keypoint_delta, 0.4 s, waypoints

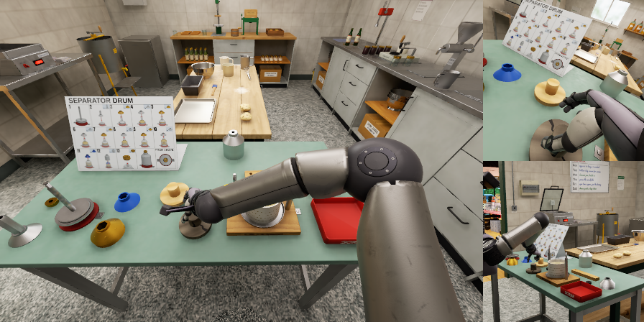R -166 477 315, -49 87 -4, -8 0 100, 55, tips 13 5 104, 20 73 105, 6 73 105, -8 34 55. Base. Camera 554, 0 66 75, 100 0 0

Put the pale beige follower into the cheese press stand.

R435481549494496496495496505t500500500i500500500m500500500r500500500 B500500500
